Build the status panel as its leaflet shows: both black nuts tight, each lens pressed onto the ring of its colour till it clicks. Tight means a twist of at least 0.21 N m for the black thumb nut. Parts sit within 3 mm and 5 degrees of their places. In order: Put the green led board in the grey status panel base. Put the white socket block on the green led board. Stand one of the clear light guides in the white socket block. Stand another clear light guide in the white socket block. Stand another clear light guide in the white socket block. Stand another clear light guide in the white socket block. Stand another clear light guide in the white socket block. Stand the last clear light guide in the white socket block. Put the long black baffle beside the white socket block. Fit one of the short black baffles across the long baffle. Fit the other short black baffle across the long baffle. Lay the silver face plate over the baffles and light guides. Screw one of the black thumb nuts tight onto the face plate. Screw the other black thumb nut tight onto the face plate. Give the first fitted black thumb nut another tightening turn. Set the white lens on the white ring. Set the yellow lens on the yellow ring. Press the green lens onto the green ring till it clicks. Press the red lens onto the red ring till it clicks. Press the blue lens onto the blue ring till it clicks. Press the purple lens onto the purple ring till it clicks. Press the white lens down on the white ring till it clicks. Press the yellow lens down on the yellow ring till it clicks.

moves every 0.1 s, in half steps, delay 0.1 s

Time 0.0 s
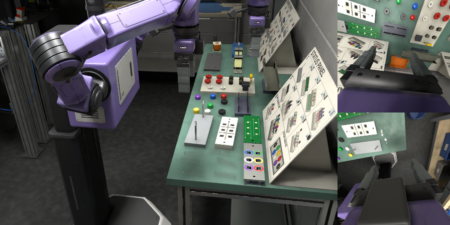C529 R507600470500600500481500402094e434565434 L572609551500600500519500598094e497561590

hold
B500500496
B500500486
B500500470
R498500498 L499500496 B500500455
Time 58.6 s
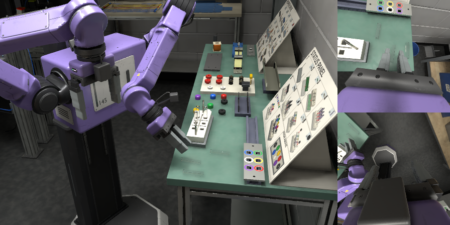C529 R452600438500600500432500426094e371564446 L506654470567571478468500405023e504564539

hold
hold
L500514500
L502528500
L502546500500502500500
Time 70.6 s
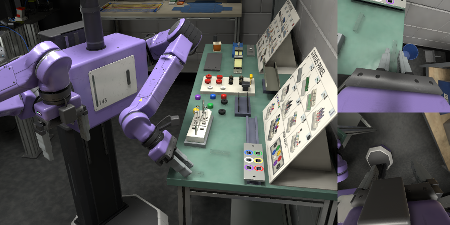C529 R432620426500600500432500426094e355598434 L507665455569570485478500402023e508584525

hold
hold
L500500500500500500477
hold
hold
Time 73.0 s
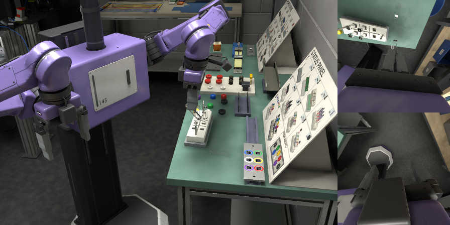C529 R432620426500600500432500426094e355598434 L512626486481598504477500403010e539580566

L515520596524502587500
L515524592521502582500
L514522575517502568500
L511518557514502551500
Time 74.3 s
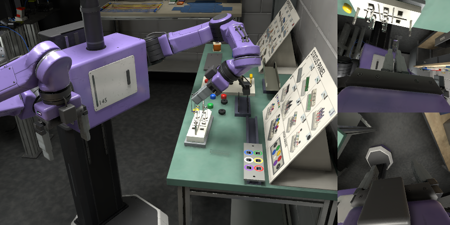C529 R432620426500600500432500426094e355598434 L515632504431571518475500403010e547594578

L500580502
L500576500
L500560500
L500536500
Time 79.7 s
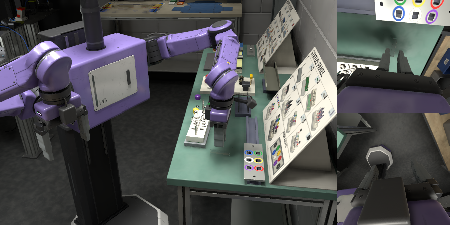C529 R432620426500600500432500426094e355598434 L532657478500600500470500404023e544595561

L500514500
L500530500
L500546500500498500500
L500554500
L500548500
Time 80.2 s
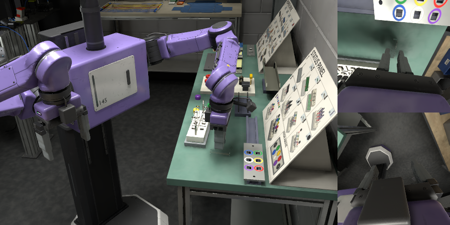C529 R432620426500600500432500426094e355598434 L533661478500600500471500404023e544598561

L500538502
L500522502
hold
hold
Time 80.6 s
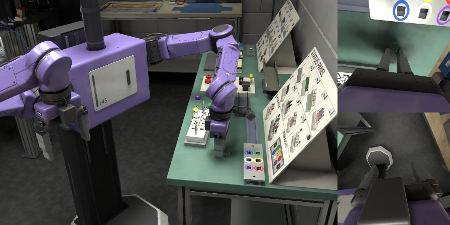C529 R432620426500600500432500426094e355598434 L532667479500600500471500404023e545599561

hold
hold
L500500500500500500477
hold
hold
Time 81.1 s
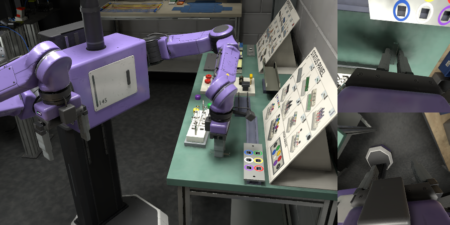C529 R432620426500600500432500426094e355598434 L532667479501600500471500404011e545599561

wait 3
L500494500
L500488500
L496478497500498500500e498496498
L493468495500496500500
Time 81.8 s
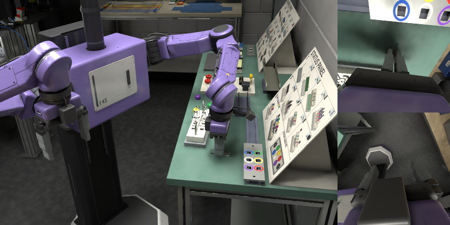C529 R432620426500600500432500426094e355598434 L532666479500600500471500404010e545599561

L484458489500490500500
L476454486500486500500
L472458483500482500500
L474466486500484500500
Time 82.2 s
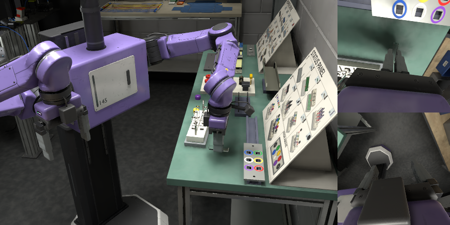C529 R432620426500600500432500426094e355598434 L530660477501600500476500403010e543595559

L482478489
hold
hold
hold
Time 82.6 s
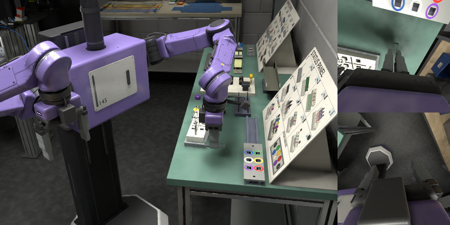C529 R432620426500600500432500426094e355598434 L527657475501600500482500402010e542593557

hold
L500510500
L500522500
L500540500
L502550500
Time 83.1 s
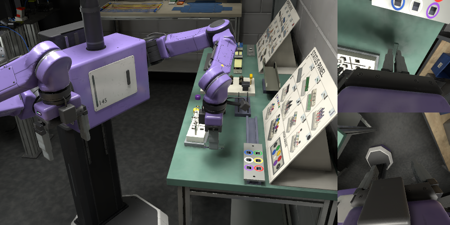C529 R432620426500600500432500426094e355598434 L527659475501600500482500402010e542594557

L502548500498498500500e507526497
L500540500e507526497
L500528500
L500518500
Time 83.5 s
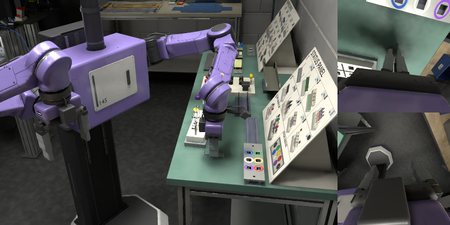C529 R432620426500600500432500426094e355598434 L527666475501600500483500402010e543598557

hold
hold
hold
L500500502500500500515
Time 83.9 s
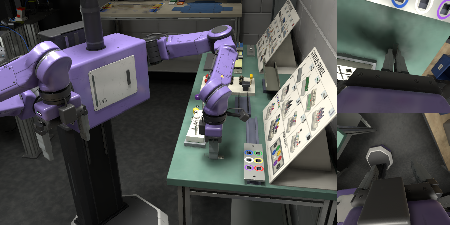C529 R432620426500600500432500426094e355598434 L527667475501600499483499402010e543599557

L500500502500500500513
hold
L500500500
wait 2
L500492500
L500482500500500498500
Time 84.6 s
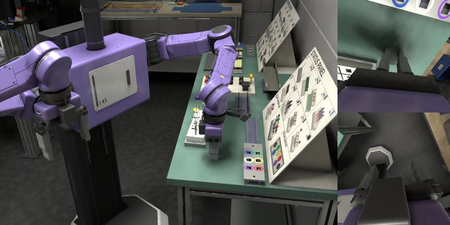C529 R432620426500600500432500426094e355598434 L527667475501600499483499402023e543599557

L500464500499500494500
L498450500498500486500
L496450501495500469500
L494456501492500450500e477444492
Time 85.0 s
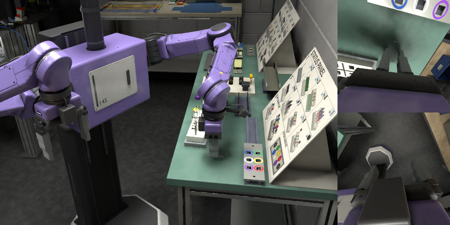C529 R432620426500600500432500426094e355598434 L527662475505600499483500401023e542594557

L494468501489500433500e467440480
L492474501486500423500e455436468
L492478501485500420500e442434456
L492480501484500422500e432436446
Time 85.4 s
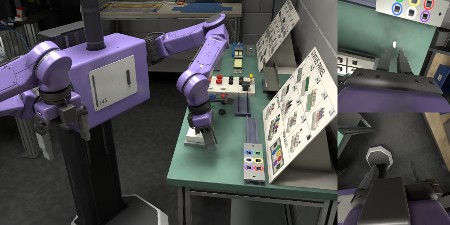C529 R432620427500600500432500426094e355598434 L526657475538592494483500401023e536584553

L492484501486500435500e435448449
L494488501490500450500e446462457
L496492501495500469500
hold
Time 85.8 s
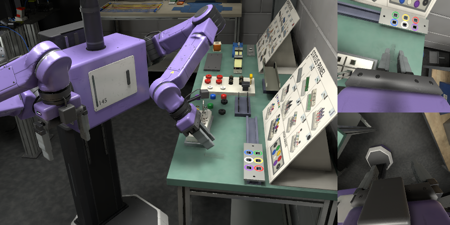C529 R432620426500600500432500426094e355598434 L525655475566574488483500401023e528578546

L500498500499500494500
hold
hold
hold
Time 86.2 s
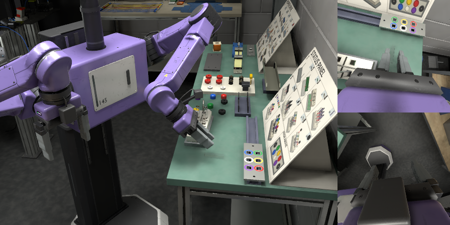C529 R432620426500600500432500426094e355598434 L525654475570571488483500401023e527577545

L500514502
L500530502500502500500
L500548502
L500554500
L498550500500502500500e505528483
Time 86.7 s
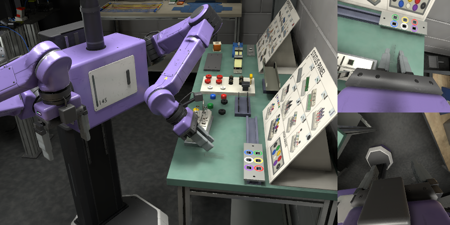C529 R432620426500600500432500426094e355598434 L525659475570571487482500402023e527579543

L500538500
hold
hold
hold
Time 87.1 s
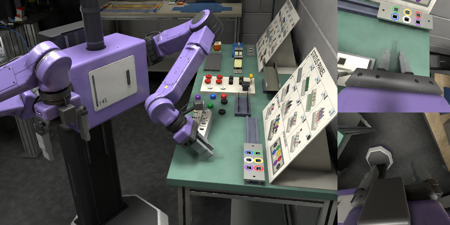C529 R432620426500600500432500426094e355598434 L525664475570571487482500402023e527582542

hold
L500500500500500500477
hold
hold
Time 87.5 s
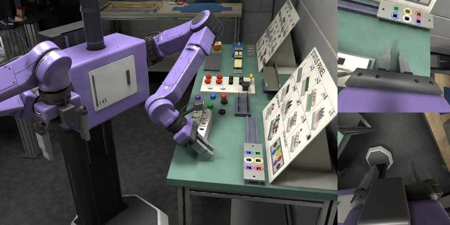C529 R432620426500600500432500426094e355598434 L525665475570570487482500402010e527582542

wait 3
L500494500
L500484502
L499464504501500506500
L499444508502500512500
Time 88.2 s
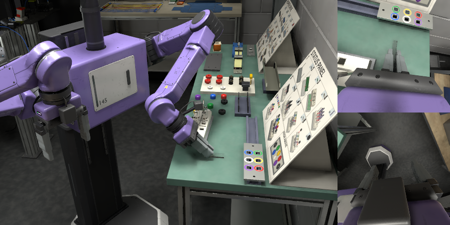C529 R432620426500600500432500426094e355598434 L525663476569571487482500402010e527581543

L500418514506500525500e528472563
L500398522508502538500e537474583
L499380530510502550500e543478598
L498372536513502559500e538482599
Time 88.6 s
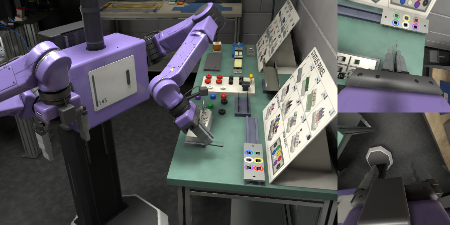C529 R432620426500600500432500426094e355598434 L525649478557582489481500402010e532577554

L496374540515502567500e534492593
L493384543516504574500
L492406547517504580500
L492430549519504584500
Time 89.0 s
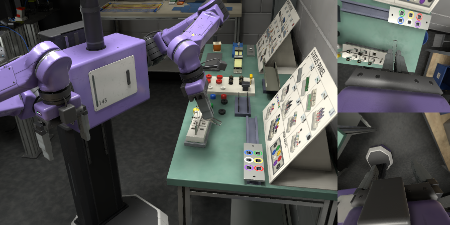C529 R432620426500600500432500426094e355599434 L524631485524597495480500402010e537576567

L494458552520504586500
L493482554520504586500
L493502554520504586500e534554526
L494516552522502587500
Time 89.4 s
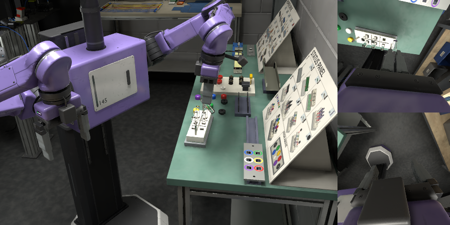C529 R432620426500600500432500426094e355599434 L523626493479598505477500403010e541581573

L494522550521502584500
L496526548521502580500
L498522540518502566500
L499518530512502549500
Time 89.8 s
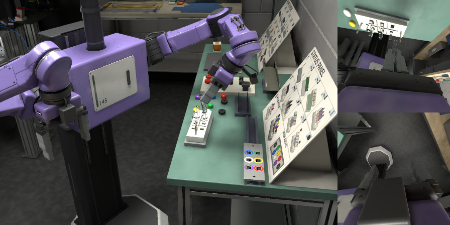C529 R432620426500600500432500426094e355599434 L522630500441579515476500403010e545590575

L499510518507502530500
hold
hold
hold
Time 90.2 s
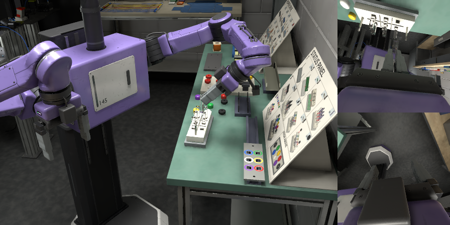C529 R432620426500600500432500426094e355599434 L522631502431571517475500403010e546592576

hold
L500520500
L500542500
L500568500
L500582500
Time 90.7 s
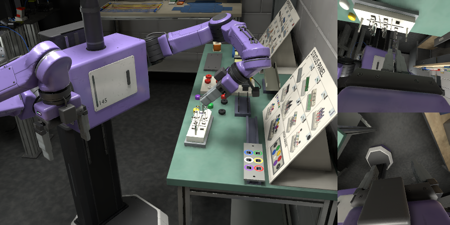C529 R432620426500600500432500426094e355598434 L522634502431570518475500403010e547594576

L500576502e510536502
L500560502e508530501
L500536502e506522501
L500518500
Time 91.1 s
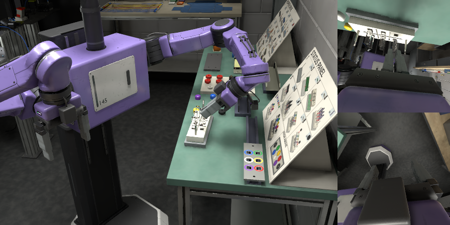C529 R432620426500600500432500426094e355598434 L522645502431570518475500403010e548599576

hold
hold
hold
hold
L500502500
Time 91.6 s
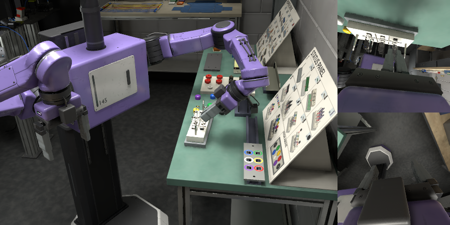C529 R432620426500600500432500426094e355598434 L522647502431571518475500403010e548600576

L500504500
L500508500500500498500
L500512500
L500514500
L500516500
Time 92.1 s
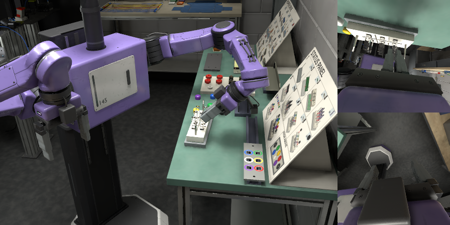C529 R432620426500600500432500426094e355598434 L522648502432571518475500403010e548600575

L500514500
L500514500
L500514500
L500514500
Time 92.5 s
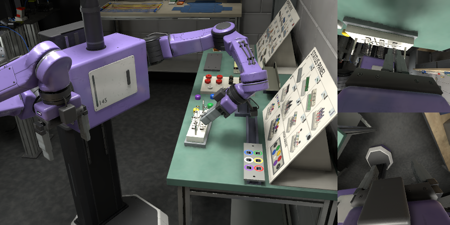C529 R432620426500600500432500426094e355598434 L522650502432571518475500403010e549601575

L500514500
L500510500
hold
hold
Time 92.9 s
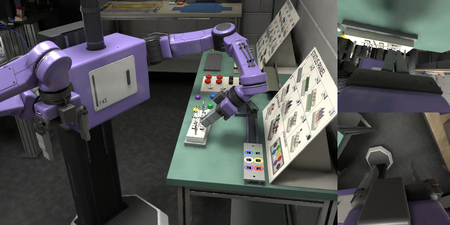C529 R432620426500600500432500426094e355598434 L522652502432571518475500403010e549602575

L500502500500500500515
L500502500500500500509
hold
hold
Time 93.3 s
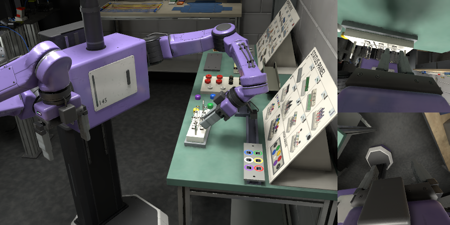C529 R432620426500600500432500426094e355598434 L522653502432571518475500403019e549602575

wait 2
L500492500
L500480500
L500454500
L500432500498500498500
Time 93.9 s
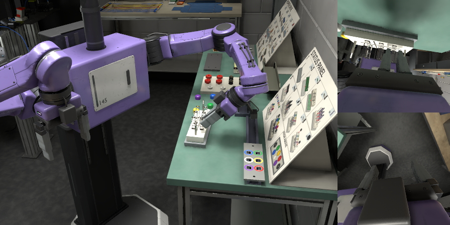C529 R432620426500600500432500426094e355598434 L522651502432571518475500403019e548601575

L502420500496500489500
L504424501494500477500
L506446499490500460500e491460521
L511470498486500447500e490462523
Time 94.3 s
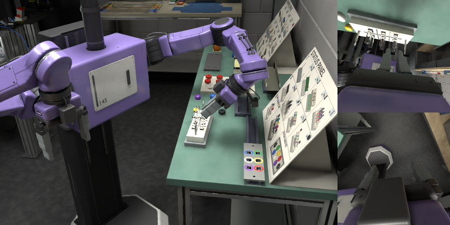C529 R432620426500600500432500426094e355598434 L522640502437576516475500403019e547594577

L511488496486500447500e493472521
L511498498487502455500
L507500497491502470500
hold
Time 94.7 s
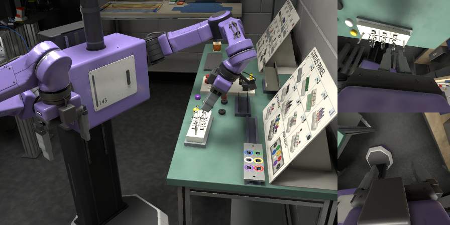C529 R432620426500600500432500426094e355598434 L523638502459591511475500403019e546590580

hold
L502500500
hold
hold
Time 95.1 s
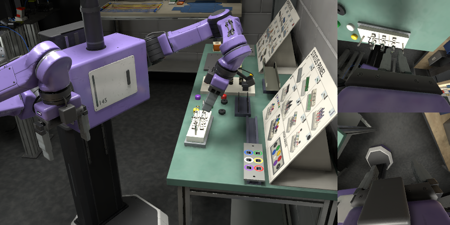C529 R432620426500600500432500426094e355598434 L524638502463593509475500403019e546590580

B500500504
B500500515
B500500531
L502500502500498500500 B500500548
R506498503 B500500561
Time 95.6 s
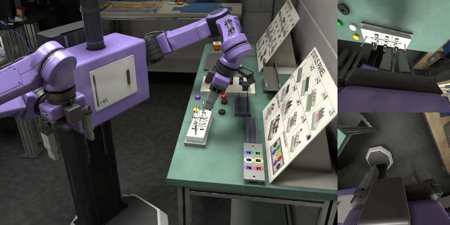C529 R438620427500600500436501423094e364598429 L526638507463593508480500402019e543590590

L501500504 B500500569
B500500573
L500500502 B500500573
B500500568
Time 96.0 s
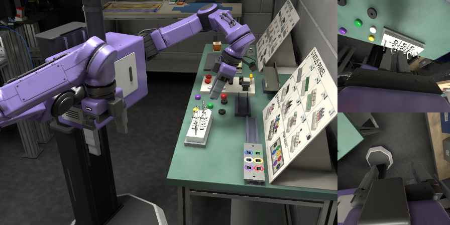C529 R463620433500600500453500412094e390598420 L533638529462593500501500400019e533590614

B500500558
B500500545
B500500530
R496502497 B500500514
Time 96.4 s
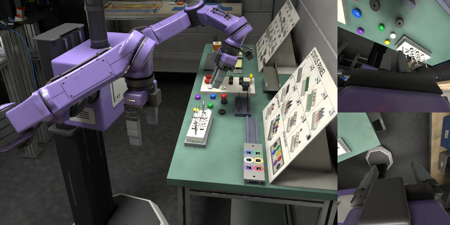C529 R481620441500600500467500406094e408598416 L535638546463593494516500401019e523590628

L499500496
hold
R498500498
hold
